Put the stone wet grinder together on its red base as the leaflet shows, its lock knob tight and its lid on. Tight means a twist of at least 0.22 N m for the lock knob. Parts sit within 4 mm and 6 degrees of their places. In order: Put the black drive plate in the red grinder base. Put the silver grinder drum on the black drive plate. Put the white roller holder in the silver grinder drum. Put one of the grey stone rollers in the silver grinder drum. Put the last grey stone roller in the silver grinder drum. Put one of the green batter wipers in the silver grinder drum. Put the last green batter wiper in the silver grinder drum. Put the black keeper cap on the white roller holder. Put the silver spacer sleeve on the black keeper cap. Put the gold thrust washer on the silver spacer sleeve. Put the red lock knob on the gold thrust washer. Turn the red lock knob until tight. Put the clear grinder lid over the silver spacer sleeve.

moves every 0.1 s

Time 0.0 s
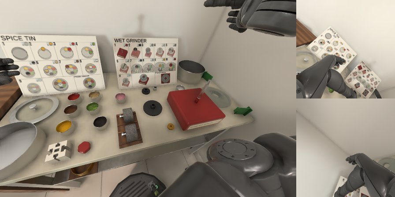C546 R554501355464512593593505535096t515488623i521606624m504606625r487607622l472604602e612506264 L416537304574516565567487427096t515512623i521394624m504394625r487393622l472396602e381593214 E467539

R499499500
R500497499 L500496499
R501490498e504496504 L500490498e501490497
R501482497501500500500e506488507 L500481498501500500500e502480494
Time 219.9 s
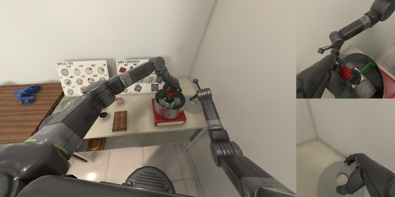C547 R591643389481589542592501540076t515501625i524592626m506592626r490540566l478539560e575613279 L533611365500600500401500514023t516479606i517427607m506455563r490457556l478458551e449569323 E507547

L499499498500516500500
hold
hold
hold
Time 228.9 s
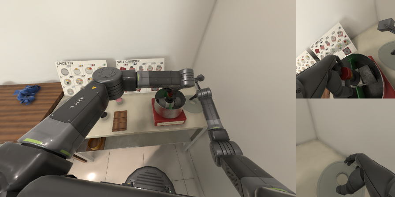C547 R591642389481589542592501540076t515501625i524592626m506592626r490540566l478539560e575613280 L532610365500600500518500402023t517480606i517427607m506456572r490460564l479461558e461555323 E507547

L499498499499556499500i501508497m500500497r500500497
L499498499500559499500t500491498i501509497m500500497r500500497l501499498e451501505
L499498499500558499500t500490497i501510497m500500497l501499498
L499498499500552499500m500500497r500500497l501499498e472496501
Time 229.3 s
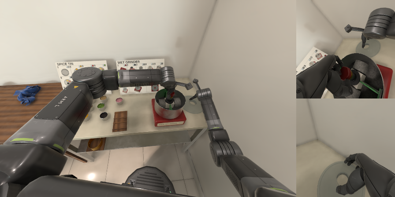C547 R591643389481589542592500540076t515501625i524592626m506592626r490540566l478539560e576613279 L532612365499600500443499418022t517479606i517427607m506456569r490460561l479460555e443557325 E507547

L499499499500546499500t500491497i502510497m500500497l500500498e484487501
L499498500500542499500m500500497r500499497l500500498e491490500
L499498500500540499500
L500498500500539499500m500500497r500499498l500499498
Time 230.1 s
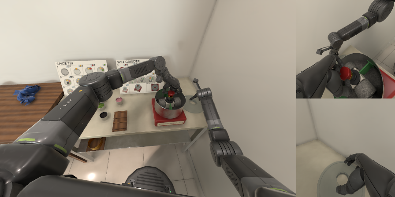C547 R591643389481589542592501540076t515501625i524592626m506592626r490540566l478539560e576613279 L533611365499600500402500519022t517479606i517427607m506456563r490458557l478458551e447561325 E507547

L500498499501539499500
L499498499500527499500
L499498498500514500500
hold
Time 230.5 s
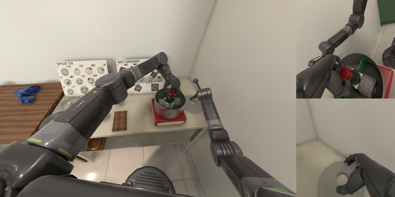C547 R591643389481589542592501540076t515501625i524592626m506592626r490540566l478539560e575613279 L533610365501600499413501549023t517479606i517427608m506455563r490458556l478458551e462561322 E507547

hold
hold
hold
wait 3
L498498498500499500500t500493498i501507498r500499500
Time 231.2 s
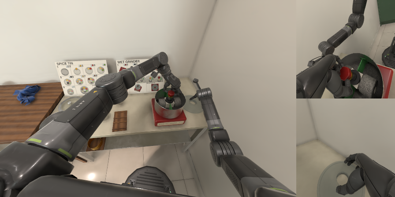C547 R591643389481589542592501540076t515501625i524592626m506592626r490540566l478539560e576613279 L533610365500600500413500549023t517479606i517427608m506455563r490458556l478458551e463561322 E507547

L498498498500497500500t500498500i500502500r500499500
L498498498500492500500t500501500i500499500r500501500e487498504
L498498499501485500500t500502500i500499500r500501500
L498498499501472500500t500502500i500498500
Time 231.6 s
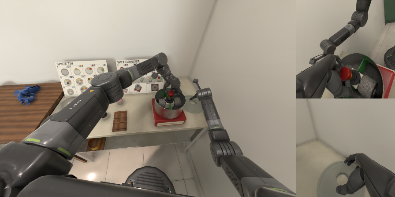C547 R591643389481589542592501540076t515501625i524592626m506592626r490540566l478539560e575613279 L533611365500600500408500539025t516481607i517426608m506455563r490458556l478458551e457561324 E507547

L498499499500461499500t499502500i500498500
L497499498500456499500t498503500i499497499
L498499498500457499500t500503500i500497500e470483503
L499498498500459499500t501501500
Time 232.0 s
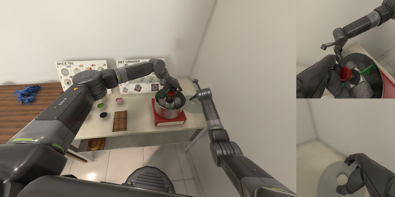C547 R591643389481589542592501540076t515501625i524592626m506592626r490540566l478539560e576613279 L533611365499600501401500485029t515484607i517423607m506455563r490458556l478458551e441558326 E507547

L499498498499460499500m500501504r500500503l500501503
L499499498499460499500i499500500m500502507r500501504e496492500
L499499498500459500500m500501509l501502506e504510500
L499500499500453500500r500501506l500501503e514518500
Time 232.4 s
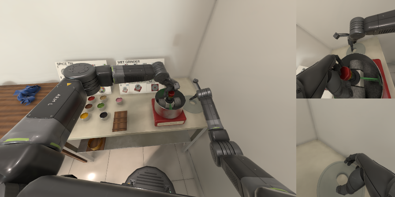C547 R591643389481589542592501540076t515501625i524592626m506592626r490540566l478539560e576613280 L532611365500600500419500442029t516484607i517422608m506457568r490459559l478459554e438554326 E507547

L499498499500447500500m500499504l500500503
L499498499500443500500r500500504l500500502
L500498499500441500500m500500502r500500502
L500499499500439501500
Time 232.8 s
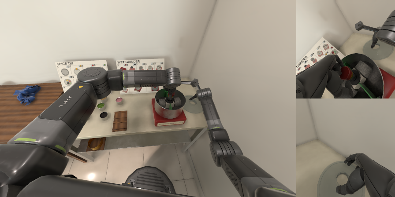C547 R591643389481589542592501540076t515501625i524592626m506592626r490540566l478539560e576613280 L532610365501600499487500401029t516484607i516422608m506456573r490460565l478460558e450557325 E507547

L500499498500441501500r500500501l501500501e557503488
L499499497500450501500
L498499497500462501500e542496488
L497500497500478501500l500501501
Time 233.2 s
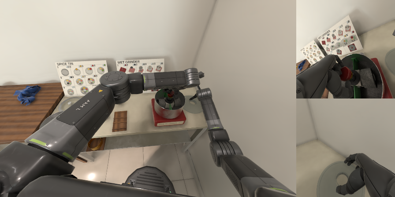C547 R591643389481589542592501540076t515501625i524592626m506592626r490540566l478539560e575613280 L532611364501600500553500415029t516484607i516422608m506457574r490460566l479460559e468558321 E507547

L498498499
hold
hold
hold
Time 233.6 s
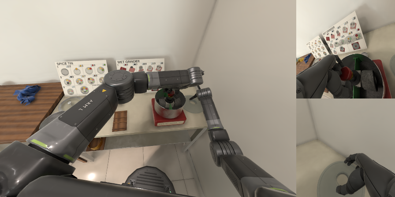C547 R591643389481589542592501540076t515501625i524592626m506592626r490540566l478539560e575613280 L532610365500600501559500419029t516484607i516422608m506457574r490460566l478461559e471557320 E507547

hold
hold
L499500499
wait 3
Lt501494500i501505500
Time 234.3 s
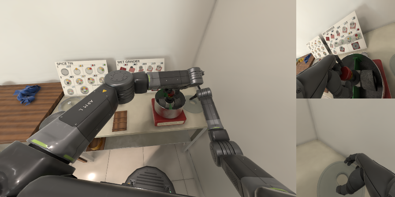C547 R591643389481589542592501540076t515501625i524592626m506592626r490540566l478539560e575613280 L532610365500600500559500419029t516484607i516422608m506457574r490460566l478461559e471557320 E507547

L498499499500502500500
L498499499500508500500i500505500
L498499499500516500500t500501499i500501499
L498499500500529500500t499498499i500504499m500500499r500500499l501500499
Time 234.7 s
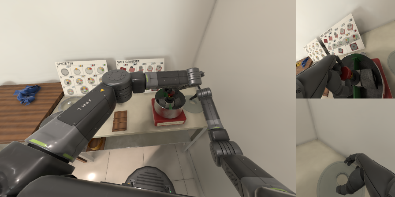C547 R591643389481589542592501540076t515501625i524592626m506592626r490540566l478539560e575613280 L532610365500600500550500414023t517480607i516426608m506457574r490460566l478461559e468557321 E507547

L499499500500540500500t499495498i501507497m500500497r500500497l501500497
L499499500500550499500t500491498i502510497e453495511
L499499499500556499500m500500497r500500497
L499499499500559500500t501491498m500500497r500500497l501499498
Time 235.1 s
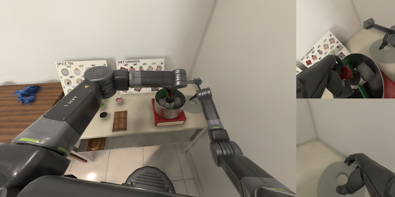C547 R591643389481589542592501540076t515501625i524592626m506592626r490540566l478539560e575613280 L532611365500600500489500401022t517480606i517427607m506457571r490460563l479461557e451556325 E507547

L499499499500558500500m500500497l501499498e459503502
L499499499500552499500m500500497r500500497l500500498e471496501
L499499499500546499500m500500497r500500497l500500498e484486501
L500499499500542499500e492489500
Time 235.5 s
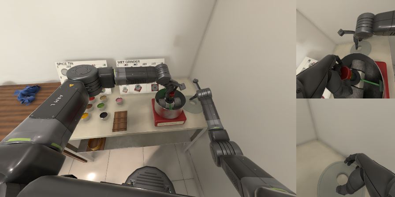C547 R591643388481589542592501540076t515501625i524592626m506592626r490540566l478539560e576613279 L532611365499600500426500433022t517479606i517427607m506457567r490460560l479460554e439553326 E507547

L500498499500540499500m500500497r500499497l500499498
L500498499499539499500
L499499499500540499500
L499499499500543500500i501509497m500499498r500499499l500499499
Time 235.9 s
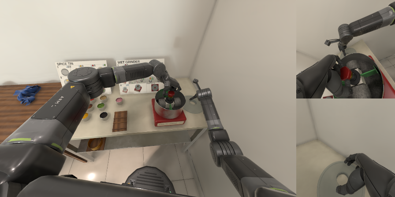C547 R591643389481589542592501540076t515501625i524592626m506592626r490540566l478539560e576613279 L533611365500600500402500481022t517479607i517427607m506457565r490459557l479459552e440558326 E507547

L500499499500546500500
L500499498500545500500
L500499498501539499500m500499499r499499499
L499499498501527499500
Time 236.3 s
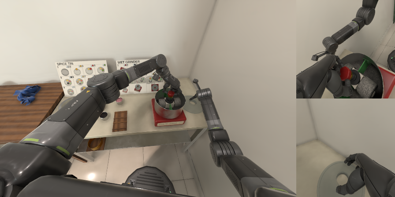C547 R591643389481589542592501540076t515501625i524592626m506592626r490540566l478539560e575613279 L533611365500600500407500538023t517479607i517427607m506455563r490458557l478459551e457562324 E507547

L499498498500514500500
hold
hold
hold
hold
